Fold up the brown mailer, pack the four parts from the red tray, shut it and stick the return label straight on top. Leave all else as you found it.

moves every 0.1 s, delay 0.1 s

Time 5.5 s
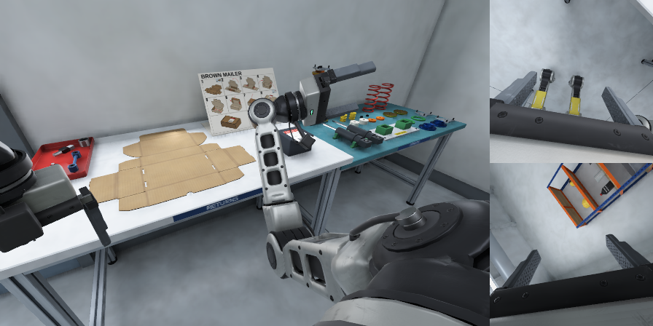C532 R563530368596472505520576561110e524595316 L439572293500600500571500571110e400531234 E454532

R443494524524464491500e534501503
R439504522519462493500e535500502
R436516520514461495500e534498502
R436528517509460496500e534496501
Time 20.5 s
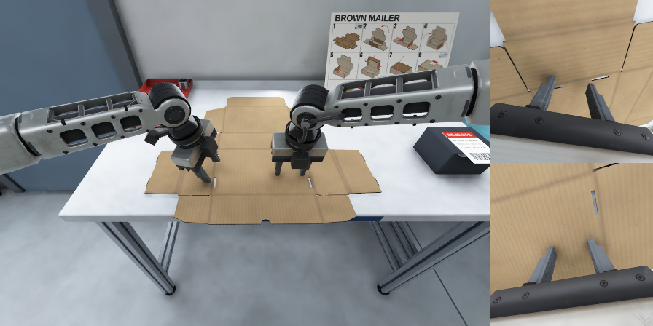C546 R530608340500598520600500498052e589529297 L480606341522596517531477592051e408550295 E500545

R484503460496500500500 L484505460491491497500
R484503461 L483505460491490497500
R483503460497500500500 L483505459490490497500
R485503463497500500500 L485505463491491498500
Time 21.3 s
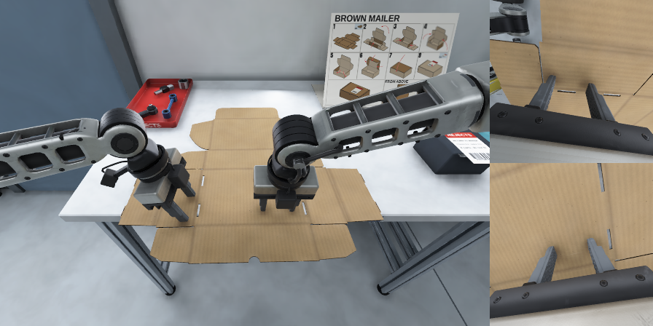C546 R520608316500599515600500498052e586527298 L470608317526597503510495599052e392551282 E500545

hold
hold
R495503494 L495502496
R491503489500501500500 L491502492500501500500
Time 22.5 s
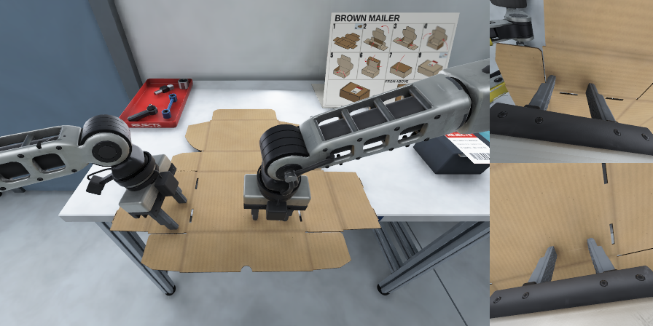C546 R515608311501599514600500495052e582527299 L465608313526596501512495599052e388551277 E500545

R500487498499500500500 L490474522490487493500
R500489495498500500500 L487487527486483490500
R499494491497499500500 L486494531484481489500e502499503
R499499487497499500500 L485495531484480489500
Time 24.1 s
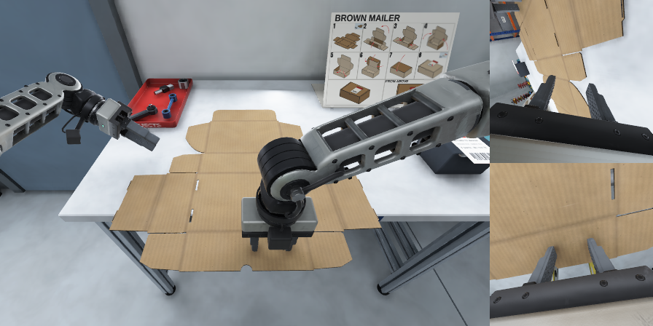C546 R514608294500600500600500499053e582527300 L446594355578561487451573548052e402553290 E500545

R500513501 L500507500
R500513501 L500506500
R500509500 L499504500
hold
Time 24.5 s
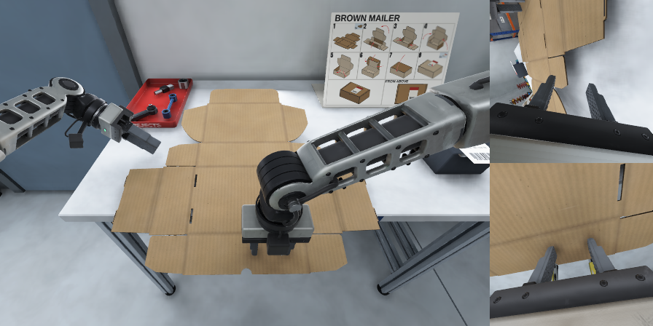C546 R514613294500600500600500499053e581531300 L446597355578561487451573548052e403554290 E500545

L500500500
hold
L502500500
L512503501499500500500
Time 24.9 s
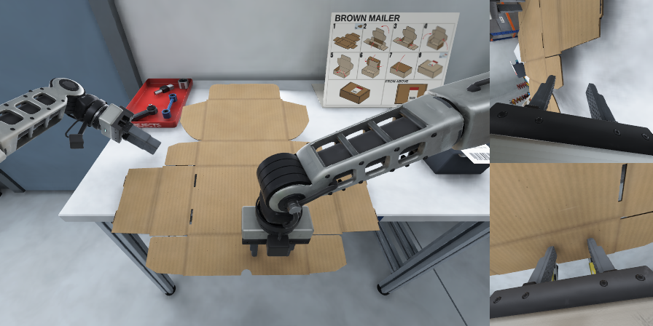C546 R514613294500600500600500499053e581531300 L446597355578561487451573548052e403554290 E500545

L524506502498500500500
L531505502
L531502501499500500500
L530501500e506501505
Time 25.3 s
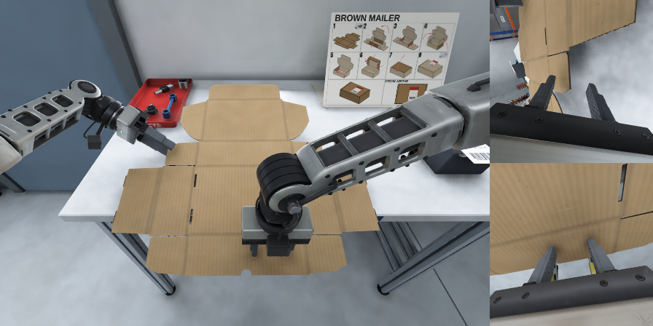C546 R514613293500600500600500499053e581531300 L456599355578561486451573547052e406555292 E500545

L529500500e504499502
L524494496
L518488492
L509490494
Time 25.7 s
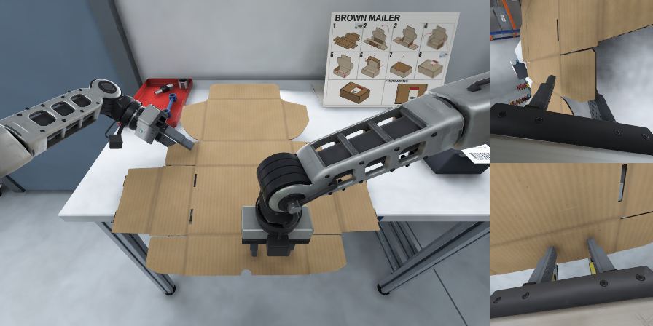C546 R514613293500600500600500499052e581531300 L467597354578561486451574546053e407555293 E500545

hold
hold
hold
hold
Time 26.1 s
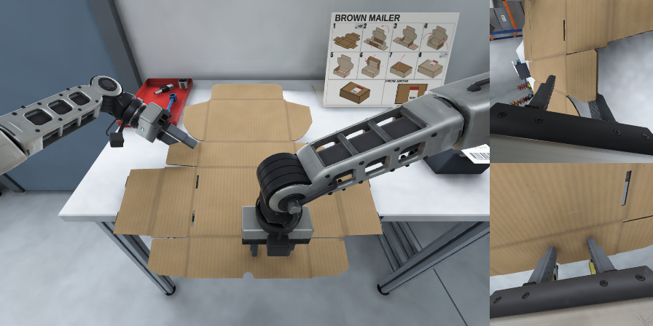C546 R514613293500600500600500499053e581531300 L468596353578561486451574546053e405555292 E500545

hold
L500500500500500500460
L500500500500500500460
L500500500500500500468
L500500500
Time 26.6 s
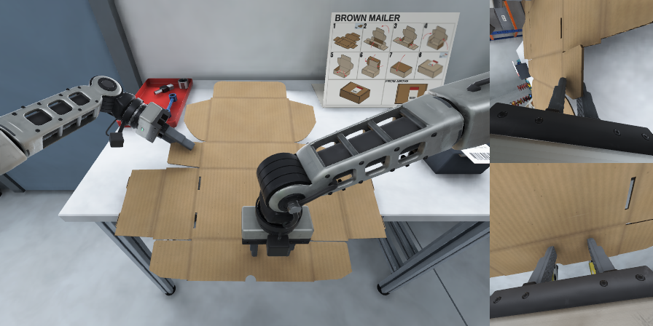C546 R514613294500600500600500499053e581531300 L469596353578561486451574546014e406555292 E500545

hold
hold
hold
hold
R508481498499500501503 L498501500505499499500
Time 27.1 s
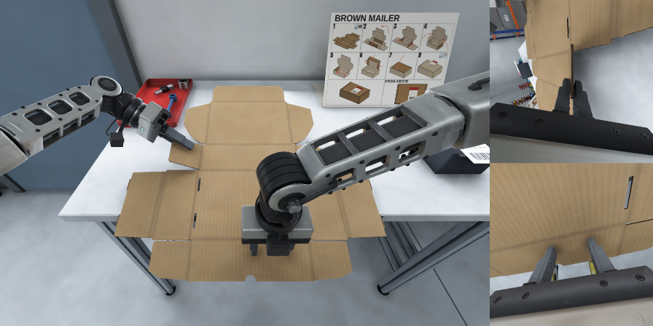C546 R514613294500600501600500499052e581531300 L469595353579560485452575545007e406555292 E500545

R518463498e526474488 L498500497509497497500
R530465506500501506500 L499497494511496495500
R539480515500501510500 L500496494511496494500
R545492522500500513500 L501499495511497495500
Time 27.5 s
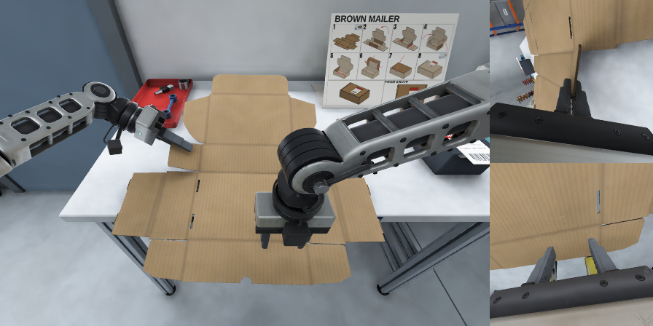C546 R521603294496600500600504499055e592525295 L469595351582557494453573550004e400557287 E500545

R545497525500500514500 L501499496512498495500
R545499526500500514500 L500501497512500495500
R545499526500500513500 L499503498512502495500
R546498526500500513500 L500505498513503496500
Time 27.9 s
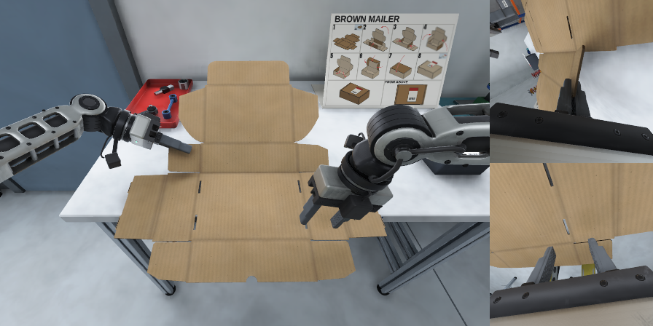C546 R540600304476597500597524499055e616529273 L468594349586550503458569559003e395560281 E500545

R545499525500500514500 L500505498513503496500
R540503523500500513500 L500504497512504496500
R533509519500500510500 L500503497512504496500
R519514512501500505500 L499504497512505496500
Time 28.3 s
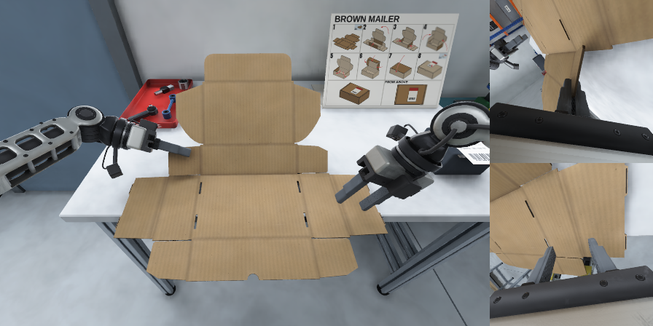C546 R559600314457590500590543498055e625533258 L468595348590544506466561572003e393563278 E500545

R506516504 L499503496514505496500
R500510500 L500502494520508496500
L500499492526512495500
L500499490529514495500
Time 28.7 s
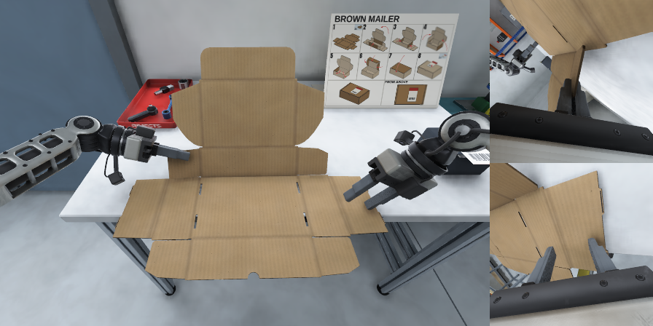C546 R564605317453588501588547498055e626536257 L468596346593536507476546585002e393567275 E500545

R499503500 L500499490529515496500
L500500490530515498500e501505499
Re500499502 L500500490530515499500
L500501489530514501500
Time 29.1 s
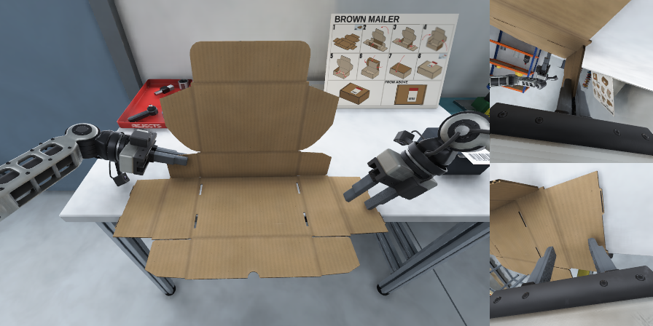C546 R564605317453588501588547498055e626536257 L468595342596528500498508600002e395570274 E500545

L500502490530514502500
L500503490530513504500
L500504490530513505500
L500505490530512506500
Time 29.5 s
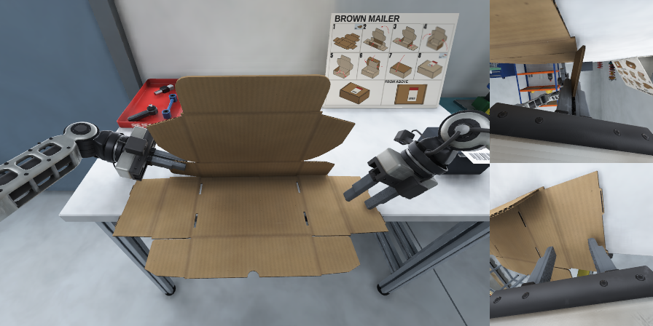C546 R564605317453588501588547498055e625535257 L468595337594532493518466592002e394571272 E500545

L500506490530512508500
L500507491530511509500
L500507492528510509500
L500505495518506506500
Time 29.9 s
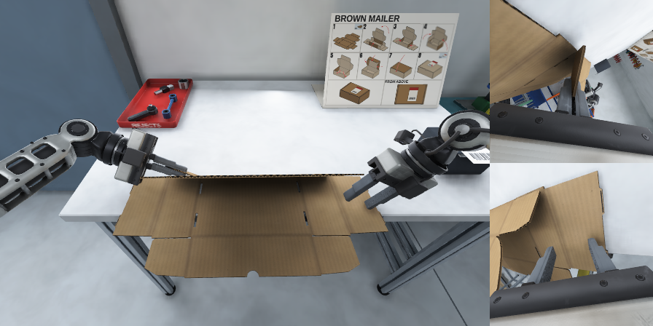C546 R564605317453588501588547498055e625535257 L468597333589544494537434565002e391571269 E500545

L499504498508503504500
L499505499504501503500
L499504499504501503500
L499504498
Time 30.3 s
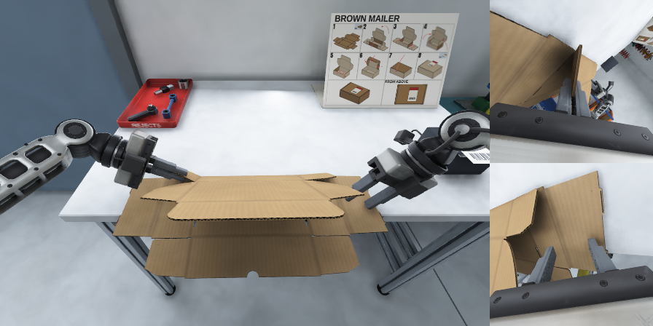C546 R564605317453588501588547498055e625535257 L468598331587549497543426551003e390570267 E500545

L499505498503500502500
L499505499503500502500
L499505499503501502500
L499505499503501502500
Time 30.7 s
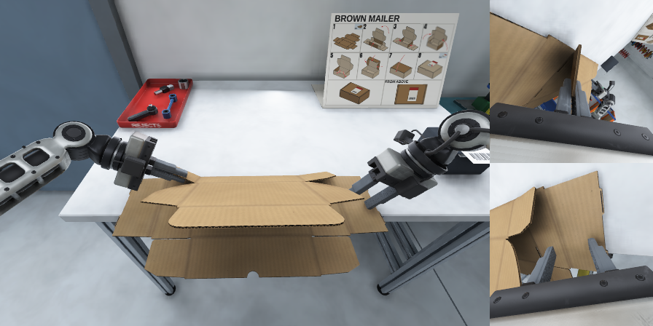C546 R564605317453588501588547498055e626535257 L468598331587549499543424548004e389570266 E500545

L499504498503500502500
hold
L500504499
hold
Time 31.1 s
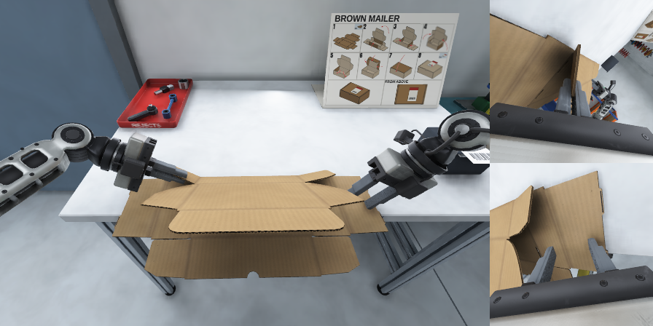C546 R564604317453588501588547498055e625535257 L468598331587549500543423546004e389570266 E500545

hold
hold
hold
L499500504489497498500
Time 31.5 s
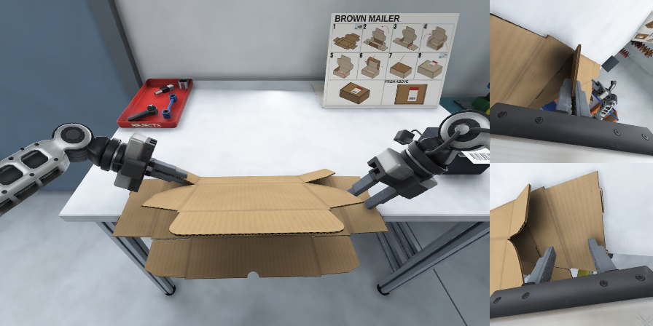C546 R564605317453588501588547498055e626535257 L468598331587549501544423546004e389570266 E500545

L499497508476494494500
L499495510471493492500
L499495510471492492500e509500513
L499496511471490493500e506498511
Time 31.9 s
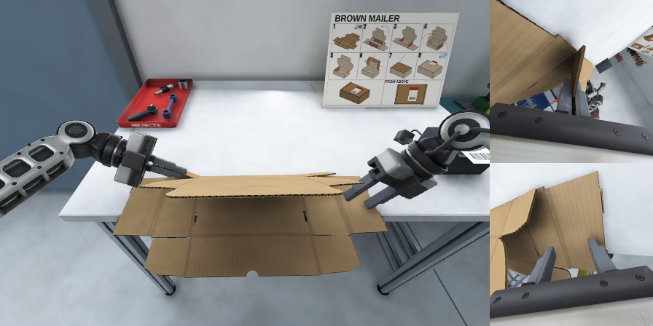C546 R564604317453588502588547498055e626535257 L468597333590543494535435568002e392571269 E500545

L499497511470489493500
L500498511470487495500
L500498511471487496500
L500499511471487497500
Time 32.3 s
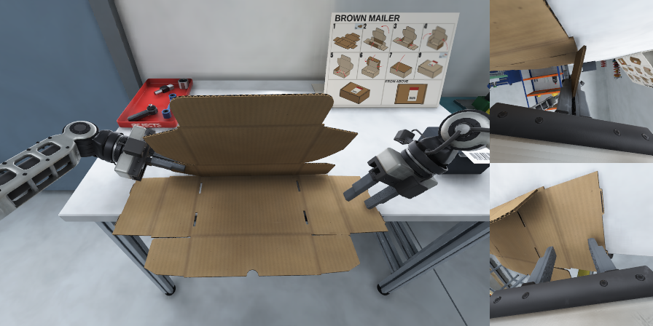C546 R564604317453588502588547498055e626535257 L468595337595532493517468593002e394571273 E500545

L500500511471486499500
L500501511471485500500
L500501510473486501500
L500501506483491501500
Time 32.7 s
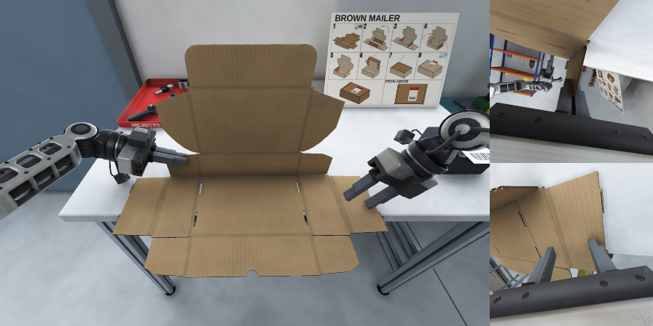C546 R564604317453588502588547498055e626535257 L468595342596529500497509600002e394570273 E500545

L501501502
hold
hold
L484499497498499504531
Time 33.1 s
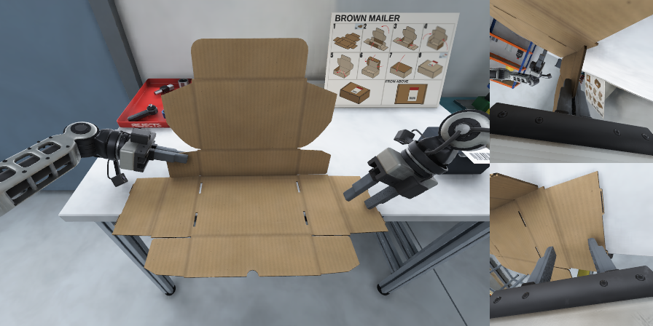C546 R564604317453588502588547498055e626535257 L468595344595530504489524597002e394569273 E500545

L468497494496497509500
L459494493496496511500
R500501499 L464495491498498511500
R500493497499500501500 L479498483503504514500
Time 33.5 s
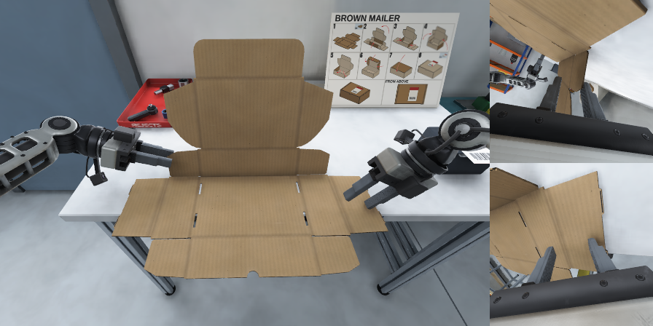C546 R564604317453588502588547498055e626535257 L457594342592540505483526595033e388564269 E500545

R500485493497500503500 L496500475509510519500e486479490
R499487485496502506500 L505501471512513521500
R498495477495504507500 L508503471512514521500
R498500473495505508500 L517505474509512522500
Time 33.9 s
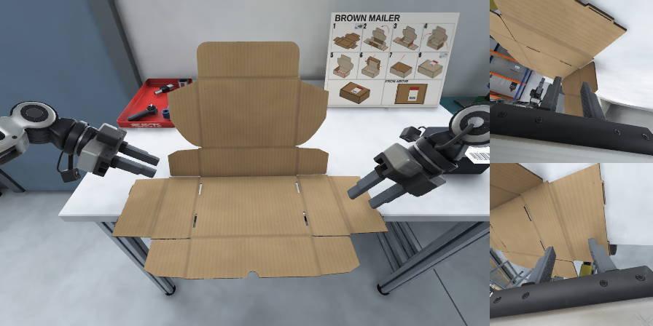C546 R564600314449586499586551496055e627534254 L452593332579561502489512599033e381556265 E500545

R498500472494505508500 L527506480506509522500
R498500472494505509500 L536507487503505521500
R497501473494505509500 L542508493501502520500
R498501473494504508500 L544511497500500517500
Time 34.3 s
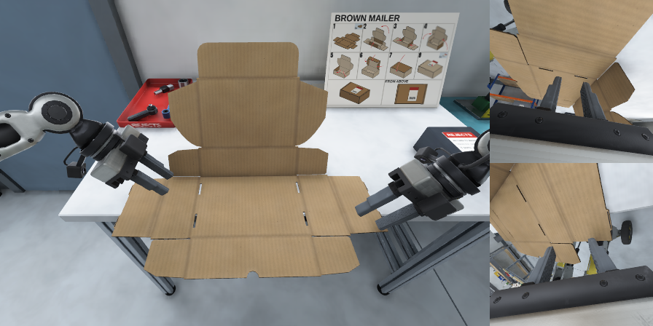C546 R563600302439579497579560485055e629536243 L463596323556583500501500600033e384554270 E500545

R498502473494504508500 L543514499499500514500
R498506475495505508500 L540518501499500511500
R498512479496504506500 L536521503500500507500
R499519487497502504500 L522521503e519506513
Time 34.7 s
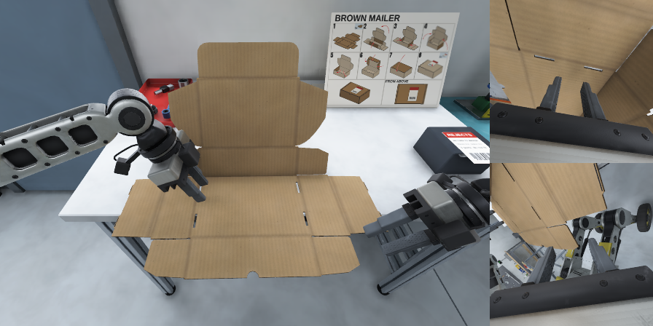C546 R561601291430571496570567475055e631536233 L481602322537593499501500600033e399557286 E500545

R500523495 L508517501501500501500e506504503
R500516499 L500509501
R500506500
hold
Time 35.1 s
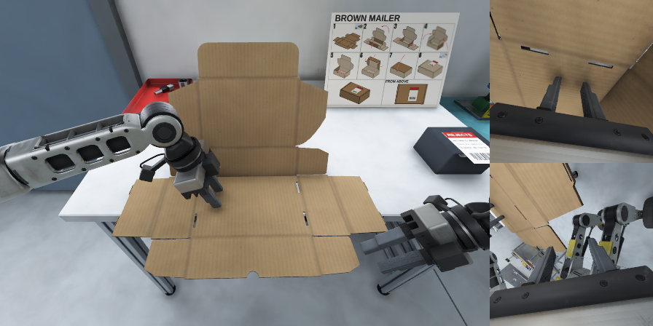C546 R561609287427568495566569472055e631537233 L487608323534594500501499600033e404559289 E500545

L500504499
R500498501 L498502499499500499510
R500486501 L489490497499499498500
R501475504501499498500 L476477495500499496500
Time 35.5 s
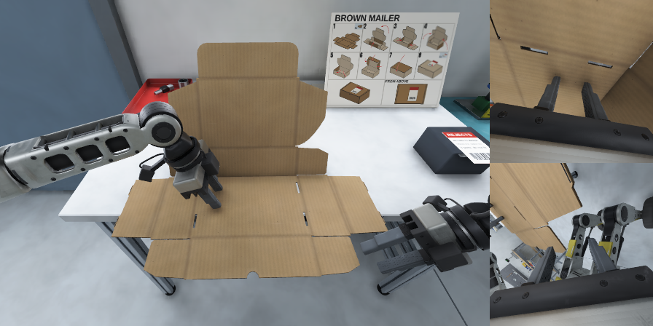C546 R561608287427568495567569472055e630537233 L486608323535594499501500600043e404559289 E500545

R501477513503497495500 L465472496501500493500
R501487525505495493500 L458478499500500491500
R502495532506494491500 L455486505499500487500
R503498533507494490500 L455491509500500484500
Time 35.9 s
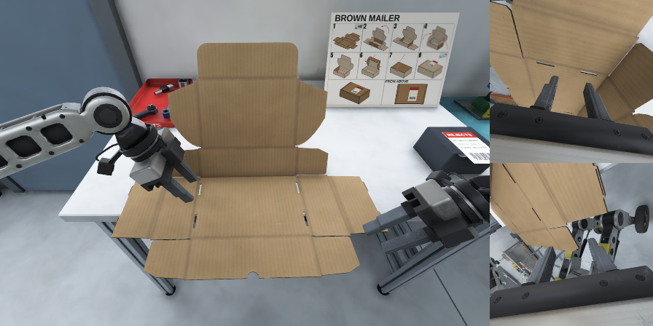C546 R562600295433574495573565479055e630536235 L471597322545589500500500600043e391555280 E500545

R502499533507494490500e495495531 L455493512500500483500
R502500533507494490500e494494532 L457493514498499482500
R503500534507494490500e493495530 L469496519491495482500
R503501532507495491500e490496527 L482499524484491482500
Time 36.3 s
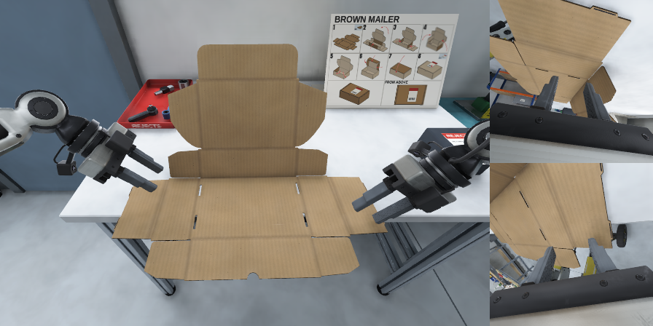C546 R563601309445584497584554492055e628535248 L452595328566575499499503600043e381553266 E500545

R502505524505496493500 L494499527480490482500
R501510514503497496500 L498499527479490483500
R501512506 L500499527479490484500
R501511502 L501500526481490485500
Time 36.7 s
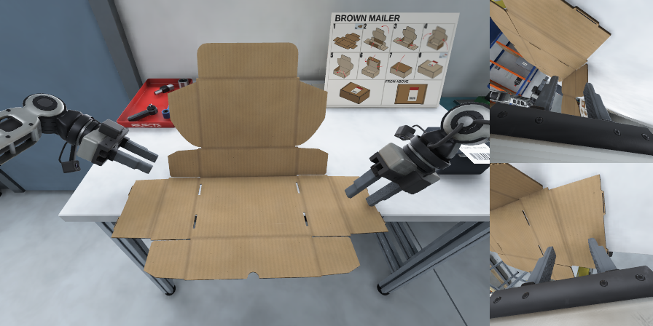C546 R564603317453588499588547500055e625534257 L449594339584554490489534593043e387558273 E500545

R500507500 L512502517488492489500
L523504508496495493500
L529505503500496495500
R499503499500500500500 L530505503501496495500e504509499
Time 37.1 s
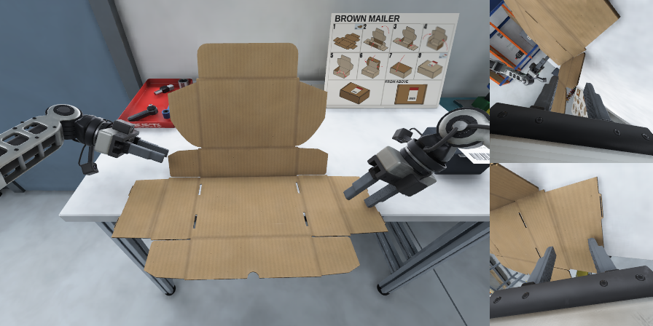C546 R564604318453588500588547500055e625535258 L456595345592539492487549586043e395563279 E500545

L529505503501497494500e505508500
L527504503501497495500
L517503502501498497500
L506501501
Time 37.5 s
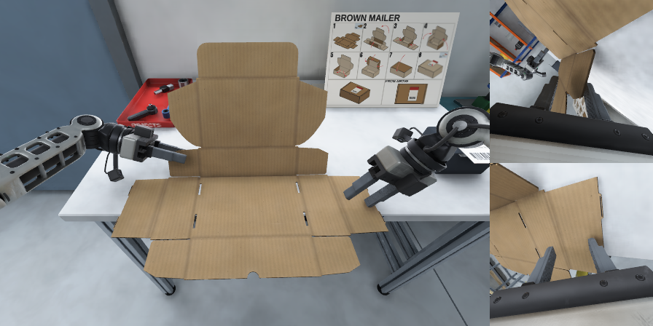C546 R564604318453588500588547500055e625535258 L468596346595532496486549586043e397567279 E500545

hold
hold
L500500500500500500460
L500500500500500500460
L500500500500500500474
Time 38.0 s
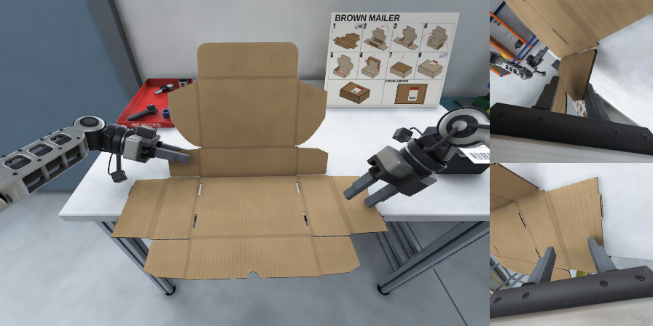C546 R564604318453589500589547500055e625535258 L468596346595532497487549586026e398568279 E500545

hold
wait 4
L499501501
hold
hold
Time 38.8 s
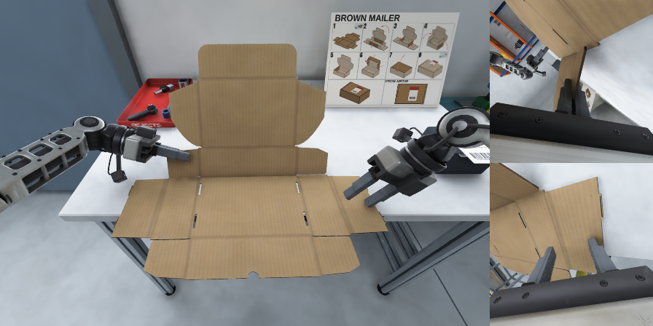C546 R564604318453588500588547500055e625535258 L468596346595532497487549586002e398568279 E500545

L500499496512498501500
L500497490524499501500
L499498488529504500500
L499499489528510498500
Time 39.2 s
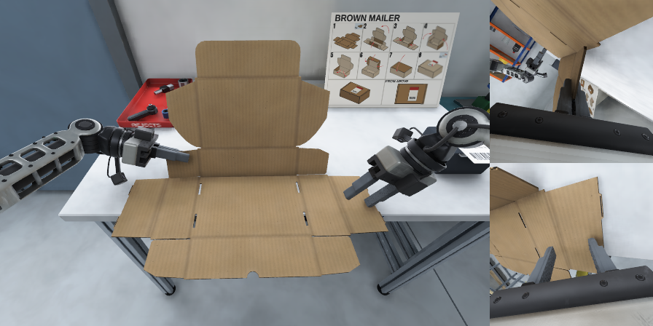C546 R564604318453588500588547500055e625535258 L468595344595532503486534593002e394568275 E500545

L499500490527514499500
L500501491528514501500
L500502490528514502500
L500503490529513503500
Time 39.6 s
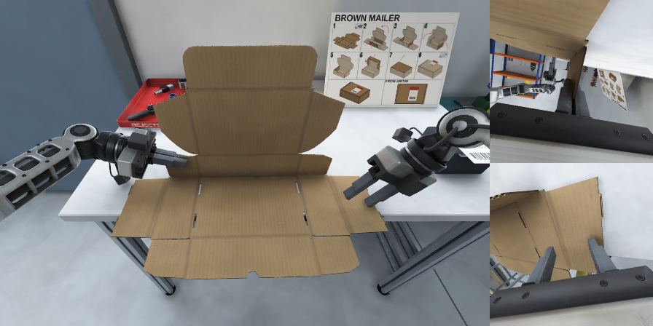C546 R564604318453588500588547500055e625535258 L468595340596530499503494600002e394571272 E500545

L500504490529513504500
L500505490528512506500
L500505490528512507500e493495495
L500506491528511508500
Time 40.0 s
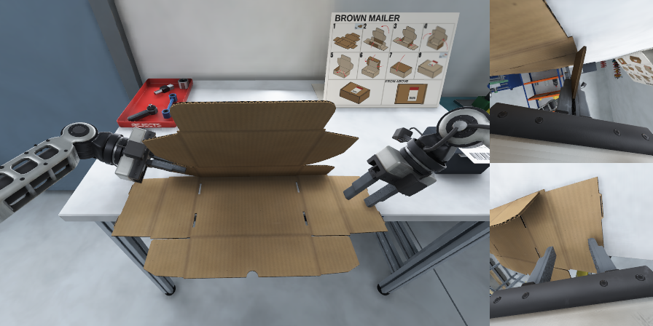C546 R564604318453588500588547500055e625535258 L468596335593536495522455587002e393572270 E500545

L500507491528510510500
L500507492527509510500
L500505495517506507500
L500504498508503504500
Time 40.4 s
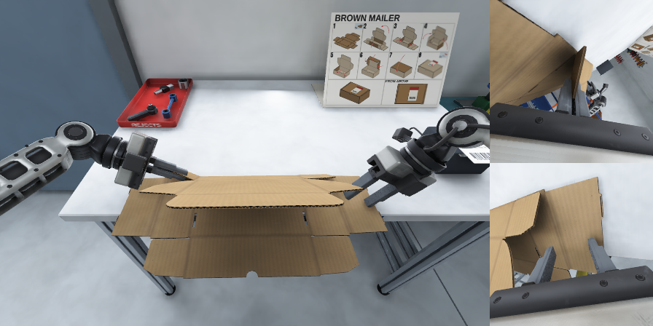C546 R564604318453588500588547500055e625535258 L469598332588548499539429558003e390570267 E500545

hold
L500504499503500502500
hold
L500503499502501503500
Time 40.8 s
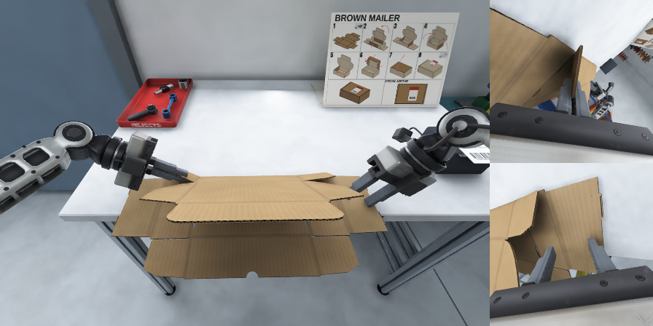C546 R564604318453588500588547500055e625535258 L469598331587549500542426552003e389570266 E500545

L500503499502501503500
L500503499503500502500
hold
L500503499502500501500
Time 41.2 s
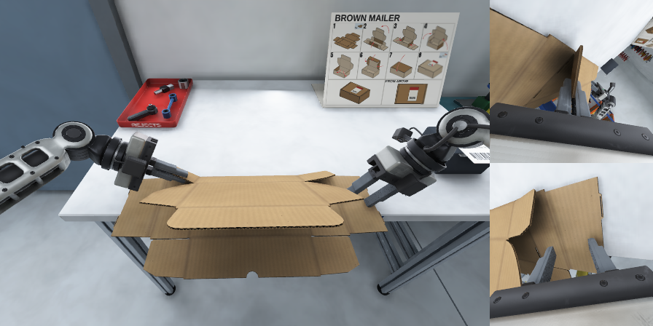C546 R564604318453588500588547500055e625535258 L469598331587550501543425550003e389570266 E500545

L500504499502500502500
L500503499503500502500
L500503499
L500503499502500501500
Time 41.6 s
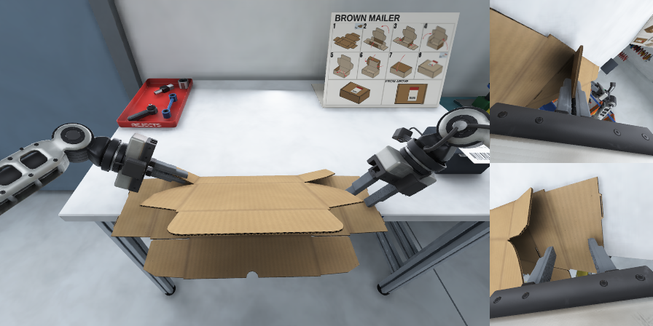C546 R564604318453588500588547500055e625535258 L469598331587550502543424549003e388570265 E500545

L500504499502500501500
hold
L500503499502501502500
hold
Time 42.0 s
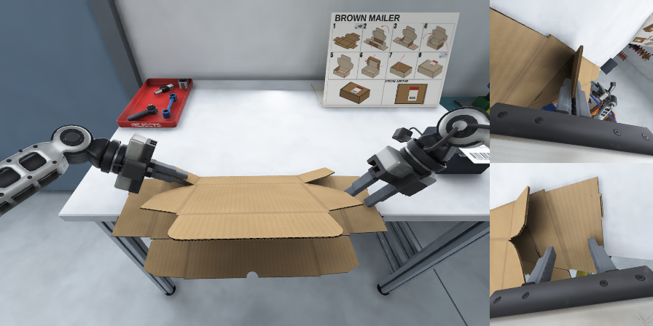C546 R564604318453588500588547500055e625535258 L469599330587550503543423548003e388570265 E500545

hold
L500503500501500501500
hold
L500501501495499499500
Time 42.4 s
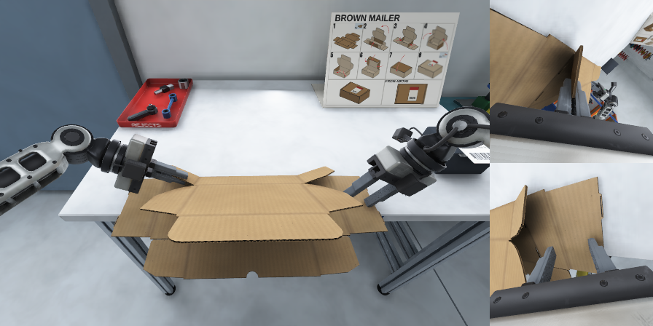C546 R564604318453588500588547500055e625535258 L469599330586550503543423547003e388570265 E500545

L499498505484496496500
L499496508475494493500
L499495510471492491500
L499495510470490492500
